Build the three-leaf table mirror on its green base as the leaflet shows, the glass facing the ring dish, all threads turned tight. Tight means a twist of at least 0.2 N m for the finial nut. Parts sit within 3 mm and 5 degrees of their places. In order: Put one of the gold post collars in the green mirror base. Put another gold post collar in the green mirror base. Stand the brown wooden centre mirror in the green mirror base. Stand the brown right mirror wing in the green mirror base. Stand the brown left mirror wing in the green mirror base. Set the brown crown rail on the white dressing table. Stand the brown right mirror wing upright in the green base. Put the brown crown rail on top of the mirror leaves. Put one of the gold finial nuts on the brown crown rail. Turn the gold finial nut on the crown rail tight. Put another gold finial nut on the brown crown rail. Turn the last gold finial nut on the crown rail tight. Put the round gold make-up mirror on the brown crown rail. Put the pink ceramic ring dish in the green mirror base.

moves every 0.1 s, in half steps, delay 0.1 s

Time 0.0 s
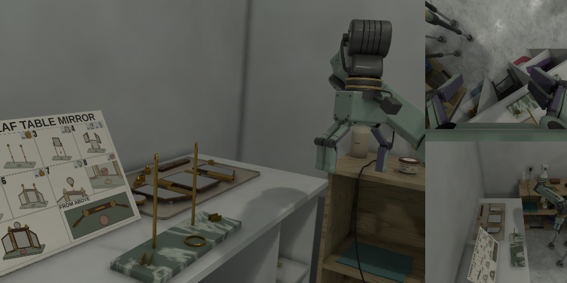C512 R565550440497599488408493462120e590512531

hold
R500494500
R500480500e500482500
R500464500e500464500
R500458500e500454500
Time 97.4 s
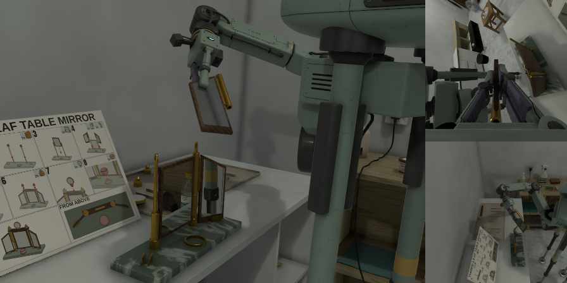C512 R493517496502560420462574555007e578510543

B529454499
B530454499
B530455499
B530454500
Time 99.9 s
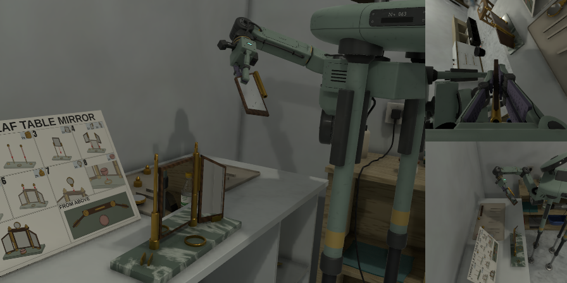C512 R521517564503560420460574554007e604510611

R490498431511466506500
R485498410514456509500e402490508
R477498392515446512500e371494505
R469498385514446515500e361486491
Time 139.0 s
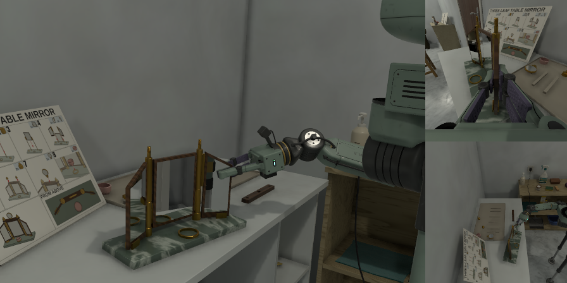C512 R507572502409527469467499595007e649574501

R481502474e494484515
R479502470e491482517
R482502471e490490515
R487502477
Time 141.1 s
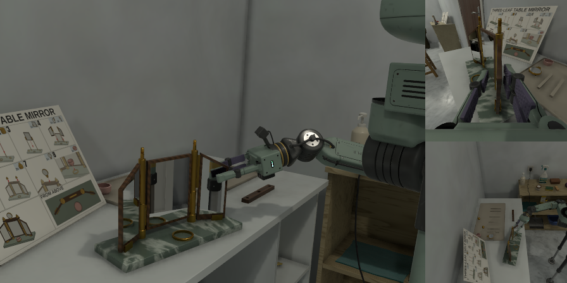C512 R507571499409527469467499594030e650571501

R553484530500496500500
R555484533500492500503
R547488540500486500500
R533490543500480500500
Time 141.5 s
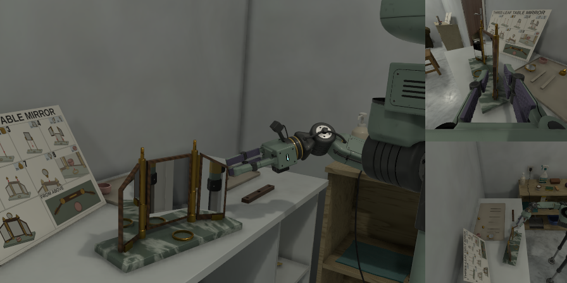C512 R517568506411527464462499593033e653575495

R517494543500476500500
R507498542500474500500
R502500533500480500500
R499500523500484500500
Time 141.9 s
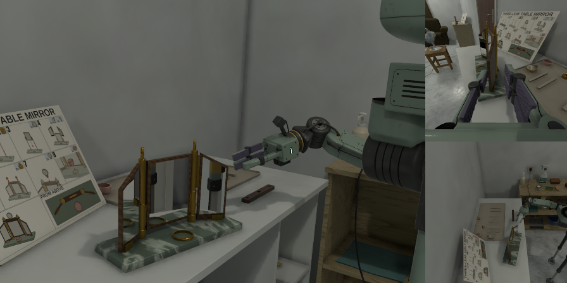C512 R520567514418527450448499585033e646576502

R500500512
hold
hold
hold
Re506480503
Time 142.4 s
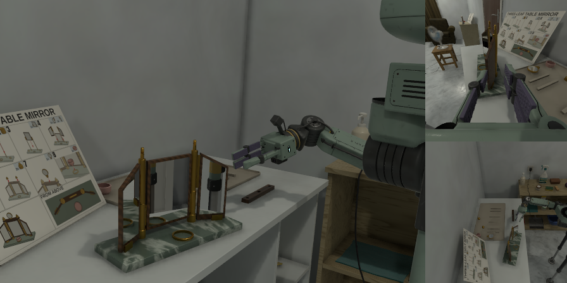C512 R520567516420527447445499583033e644576504

Re517452506
R500500500e523432508
Re521424509
Re517420509
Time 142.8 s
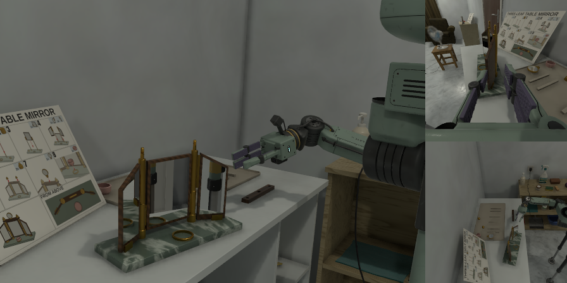C512 R520567516419527447445499583033e648564505

Re514416508
Re510422506
Re505428504
Re501430506
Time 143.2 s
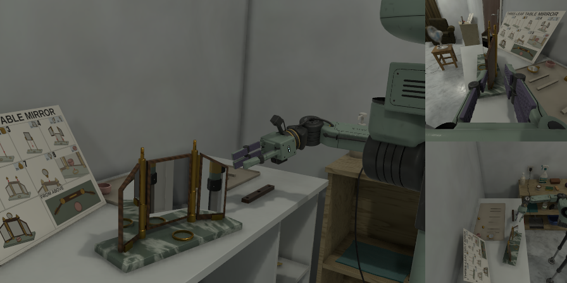C512 R520567516419527447445499584033e650548507

hold
hold
hold
hold
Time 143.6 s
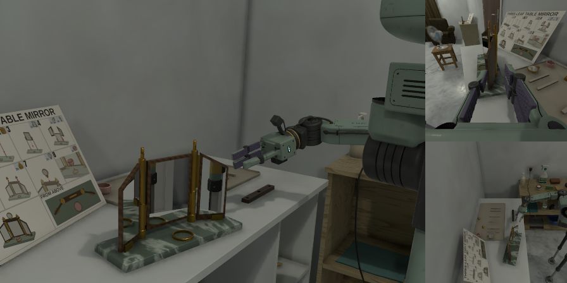C512 R520567516419527447445499584033e650543507

B501499500
B508498500
B521495500
B535492500
B547489500
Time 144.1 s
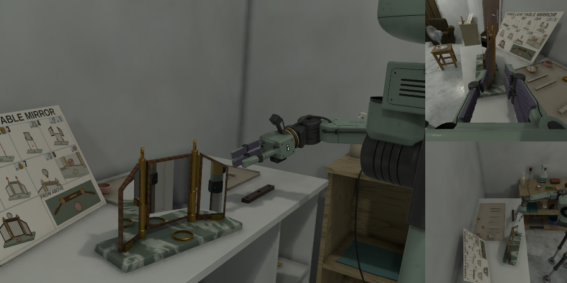C512 R518567520419527447445499584033e646543514

B555487500
B562485501
B563484501
B560485500
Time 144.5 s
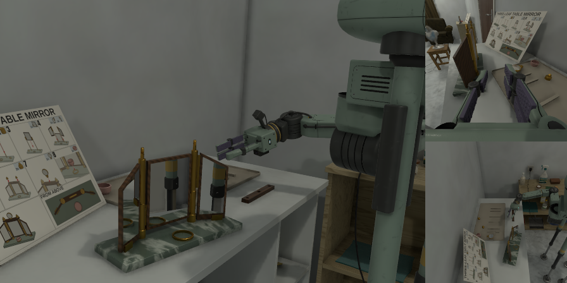C512 R506567542419527447445499584033e635543536

B555487500
B547489500
B534492500
B520495500
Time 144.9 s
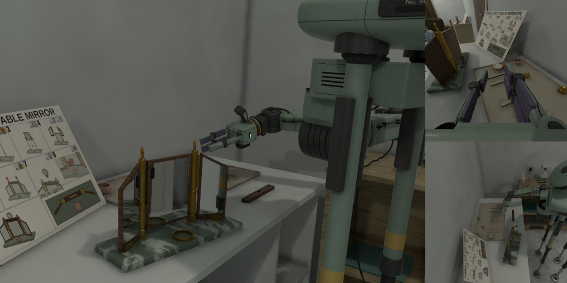C512 R496568562420527447445500583033e625543555

hold
hold
hold
hold
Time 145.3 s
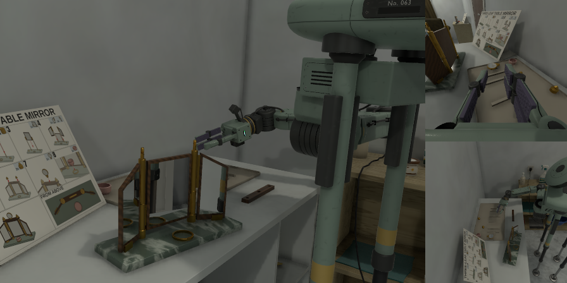C512 R495567564420527447445499583033e624543556

hold
hold
hold
R483502494497498499500
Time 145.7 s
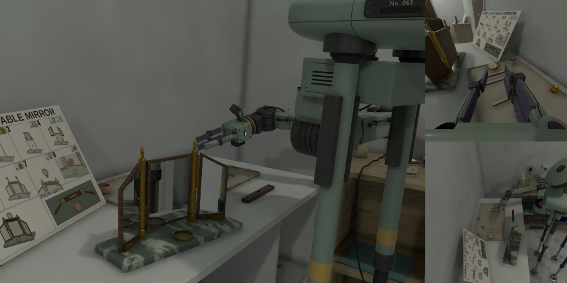C512 R495567564420527447445499583033e624543556

R461506487492494498500
R434510479487488493500
R414512472484484493500
R397514466480482493500e390508570
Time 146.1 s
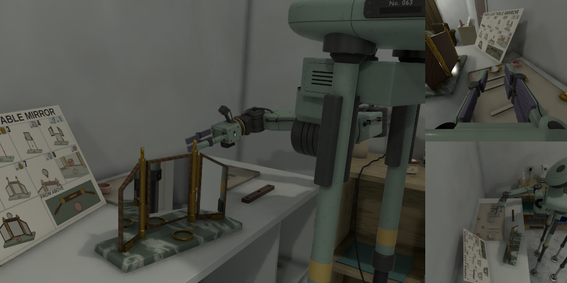C512 R482569561425525439439508579033e612544566

R387516464477482492500e378514565
R382516465478482489500
R384518464480482488500
R383518462480482488500
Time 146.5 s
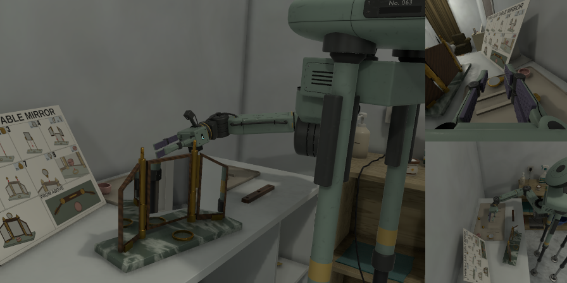C512 R459572553436519426429524567033e585548578

R380518461480482488500e351524520
R384516464481484490500e351524507
R384516464483482489500e346520494
R389516465483484489500e357522481
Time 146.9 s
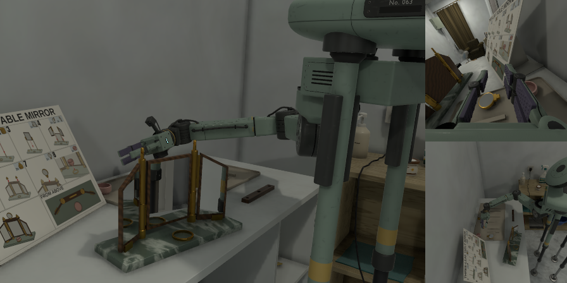C512 R434576546449513415424538552033e553553580

R400514468486486492500
R426510477490490494500
R448506485493494495500
R471504493
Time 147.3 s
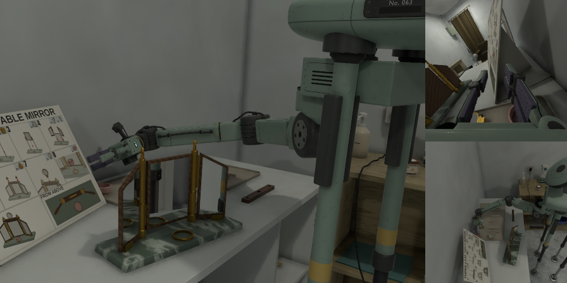C512 R418578540457508410422547541033e530557574

hold
hold
hold
hold
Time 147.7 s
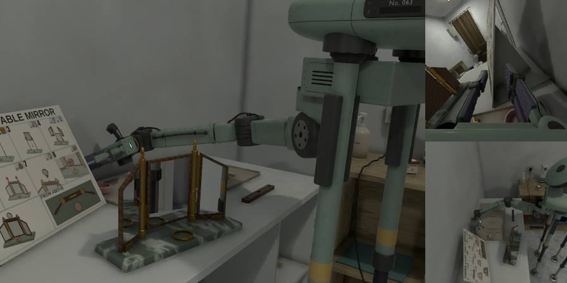C512 R416578540457508410422547541033e529557574

R499500489
R496500477499500498500
R491502464
R487502457498500496500
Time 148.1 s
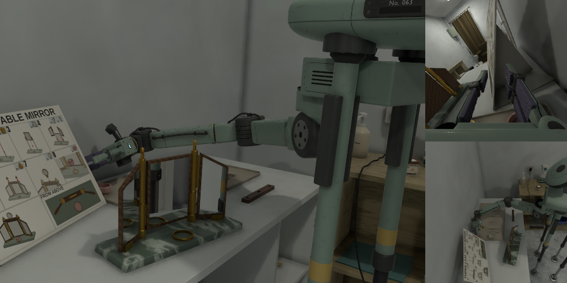C512 R416579536457508410422548541033e529557574

R486502453
R486502458
R487502468e489496497
R492500477500500500466
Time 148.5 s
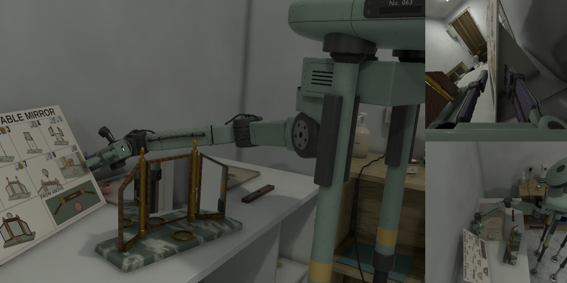C512 R413579527457508410423549541033e527558573

R498500485
R508500489
R516500491
R521500488
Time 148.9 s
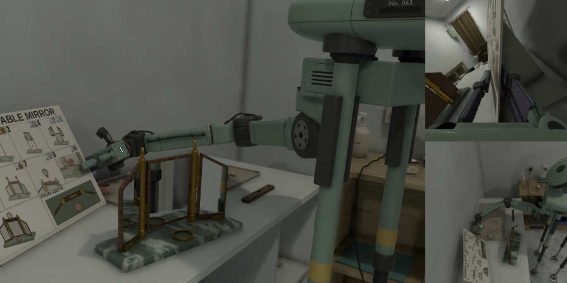C512 R414579524457508410423549541012e529557574

R524500485
R525500484
R525500484
R527502483
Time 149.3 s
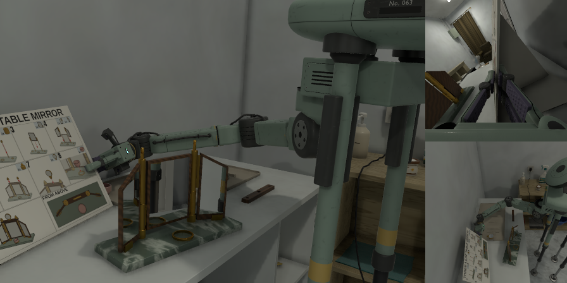C512 R419579521458506409423550539003e534558575

R526502481
R530500479503502501500
R531500478
R532502480503500501500e530490509
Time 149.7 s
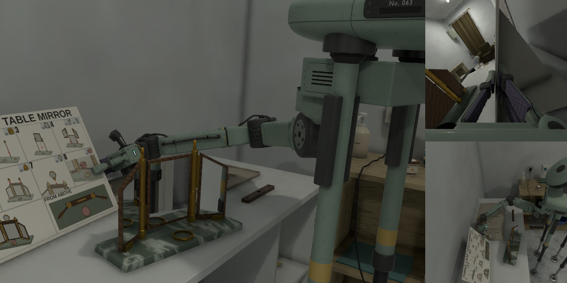C512 R425579517455507411424549542002e541559577

R533502477503502501500
R533502477
R533502477502502499500
R533502477
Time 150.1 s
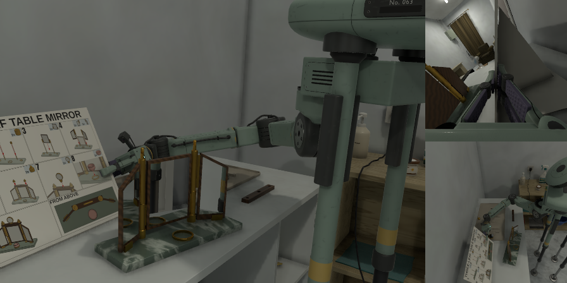C512 R431579513453506412425549544002e548559579

R534502479502502499500
R533500477503500501500
R530500479503500501500
R529502482503500501500
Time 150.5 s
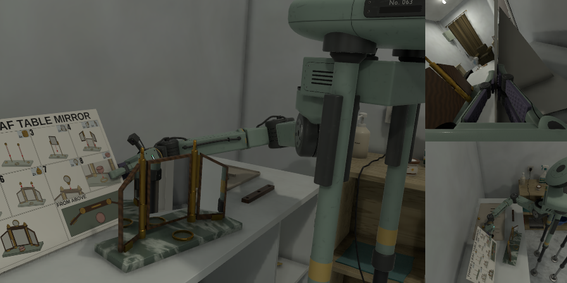C512 R438579508451507413426549546002e556559579

R522502486502500499500
R515502490
R508502493
hold
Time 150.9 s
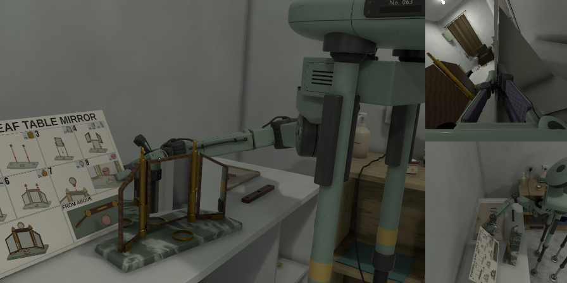C512 R441579506450507414427549547002e559559580

hold
hold
R500502500503498501524
hold
hold
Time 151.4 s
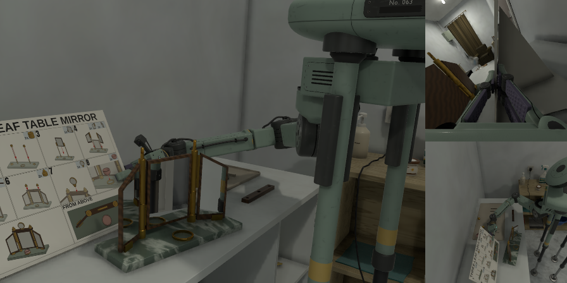C512 R442579506450507414426549547008e559559580

hold
hold
hold
hold
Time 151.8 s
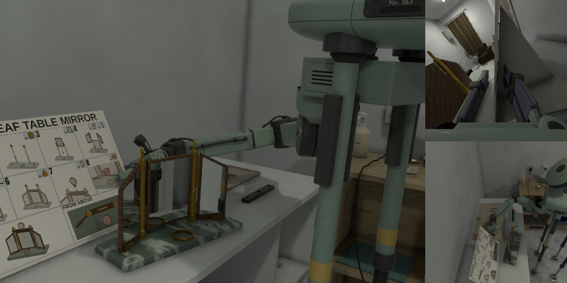C512 R441579506450508413426549547030e558559580

hold
R508498514
R515496528e523488504
R529496548e536486503
R540496560502500499514e547484502
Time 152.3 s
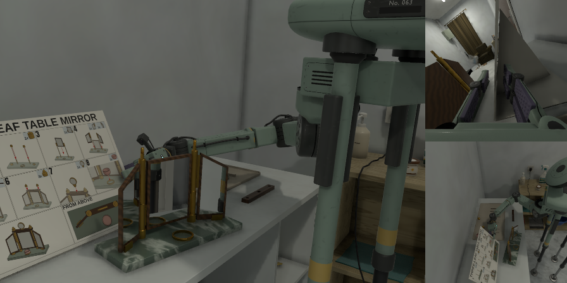C512 R445579511450508414426549547030e563557580

R553496571504498500500e560476501
R568496574508496498500
R585500572514494497500
R599502567523492496500
